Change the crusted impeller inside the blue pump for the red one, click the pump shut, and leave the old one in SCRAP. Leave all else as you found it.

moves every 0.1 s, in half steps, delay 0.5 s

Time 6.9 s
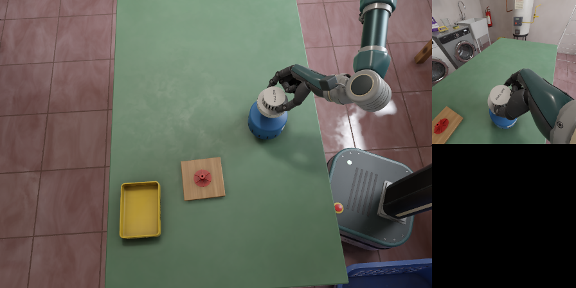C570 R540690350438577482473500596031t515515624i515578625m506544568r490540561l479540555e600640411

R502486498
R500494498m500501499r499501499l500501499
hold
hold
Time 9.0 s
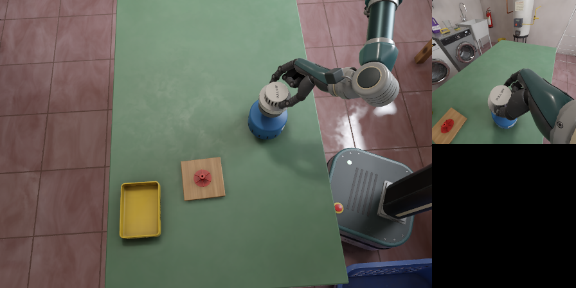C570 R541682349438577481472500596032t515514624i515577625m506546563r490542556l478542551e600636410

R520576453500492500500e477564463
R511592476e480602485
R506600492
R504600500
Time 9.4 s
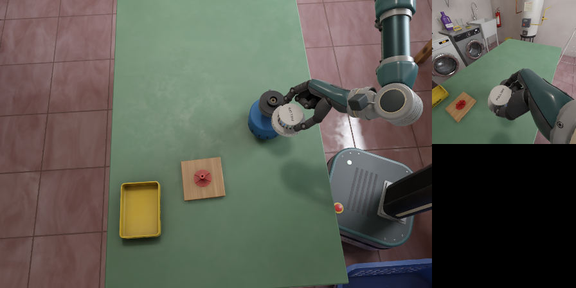C570 R548681331440577476462499593032t515514624i515577625m506546563r490542556l478542551e597631398

R504594500
R504574498e514642514
R502550498e519642523
R502534506e516574510
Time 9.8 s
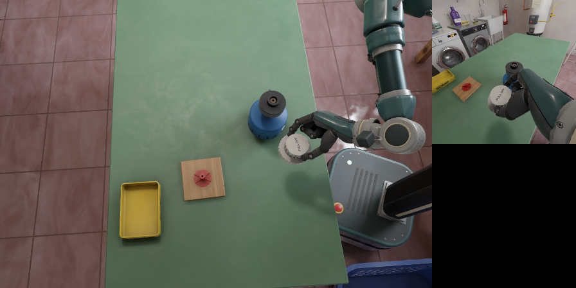C570 R552695320442577473457499590032t515514624i515577625m506546563r490542556l478542551e592645390

R502514500e508528504
R502506498e504514504
Re502506502
hold
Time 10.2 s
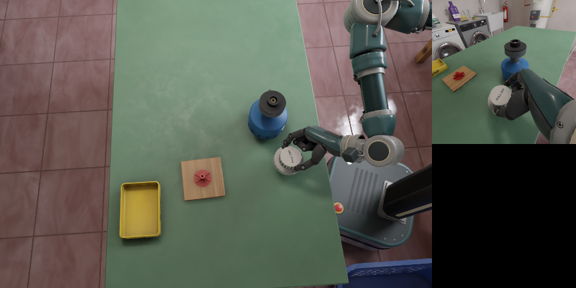C570 R552715319442576472456499590032t515514624i515577625m506546563r490542556l478542551e592665390

hold
Rt501516498i502484498
Rt500505500i501495500
Rt500499500i500501500
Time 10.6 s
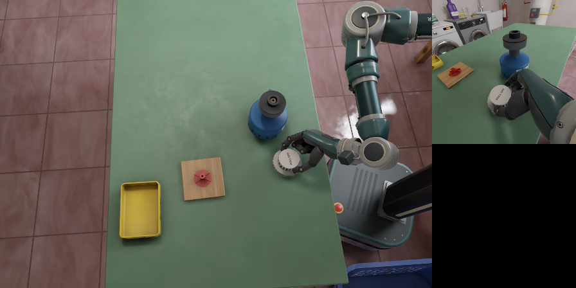C570 R553719320442576472457500590032t515514624i515577625m506546563r490542556l478542551e594676391

Rt500499500
Rt500498500i500501500
Rt500498500i500502500
Rt500495500i500506500m500499502r500499501l500499501
Ri500507500m500499505r501497503l500500503
Rt499497500i500504500m500500506r500499506l500499504
Rm500500506r500499505l501497504
R502498500m500500505l501498505
R502486500m500499504r500500502
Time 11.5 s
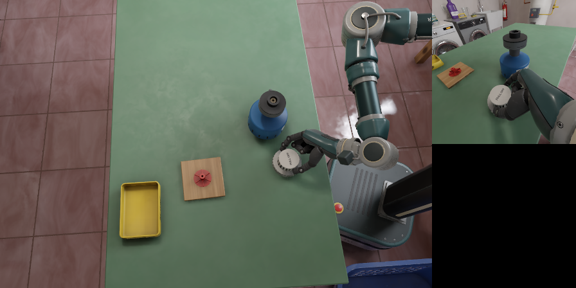C570 R552719320442577472457500590036t516511624i515580625m506546563r490542556l478542551e594676391

R502470500m500499503r500500502
R502446498r500500502l500500502
R500422500m500500501r500500502
R500406506r500500502e490424510
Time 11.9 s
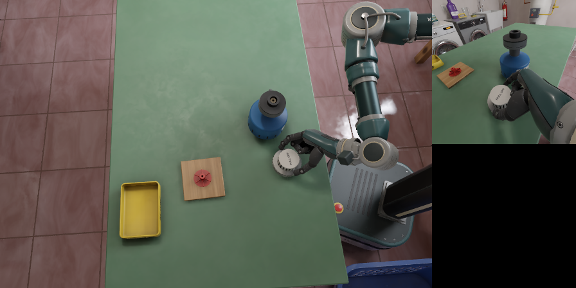C570 R552719320442577472457500590043t515507624i515586625m506545569r490540561l478540555e594676391

R497402518500504500500e492390516
R495408536500506500500
R490418554500508500500t500502500i500497500e517378543
R488440574500512500500t500508500i500495500e530364553
